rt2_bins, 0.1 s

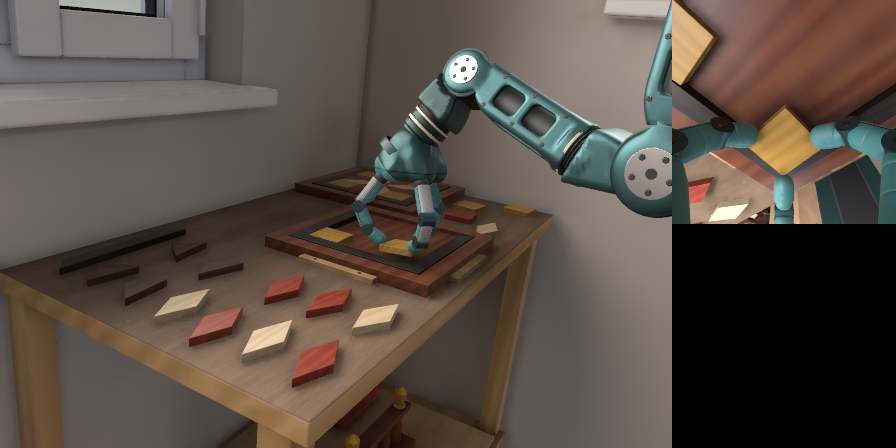R 355 124 35, -12 5 -99, -69 -72 5, 51, tips 0 -34 141, 29 17 139, -30 17 140. Base. Camera -275 598 308, 83 -47 -30, -47 -88 8

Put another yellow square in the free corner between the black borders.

0 128 128 126 128 128 128 192 128 128 128 128 128 128 128 128 128 128 128 128
